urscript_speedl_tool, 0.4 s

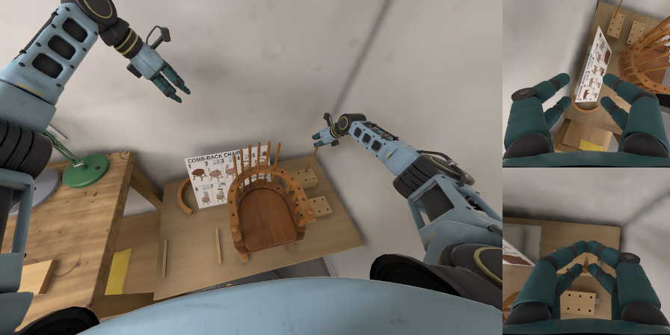R 323 588 574, -15 88 45, 95 1 31, 0, tips 19 -5 131, 19 8 131, -19 10 132, -19 -12 132. L -222 280 492, 42 88 23, 49 0 -87, 42, tips 18 29 131, 19 -29 131, -19 -29 131, -19 29 131. Base. Head -8 54. Camera 895, 0 81 58, 100 0 0

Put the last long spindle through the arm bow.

speedl(in_tool([0.045, 0.000, -0.085, 0.00, 0.00, 0.00]), a=5) # right
rq_move(255) # right
set_thumb([0.000, 0.000, 0.000]) # right
set_index([0.000, 0.000, 0.000]) # right
set_middle([0.000, 0.000, 0.000]) # right
set_ring([0.000, 0.000, 0.000]) # right
speedl(in_tool([0.000, 0.000, 0.000, 0.00, 0.00, 0.00]), a=5) # left
rq_move(159) # left
set_thumb([0.000, 0.000, 0.000]) # left
set_index([0.000, 0.000, 0.000]) # left
set_middle([0.000, 0.000, 0.000]) # left
set_ring([0.000, 0.000, 0.000]) # left
set_base([0.000, 0.000, 0.000])
set_head([0.00, 0.00])
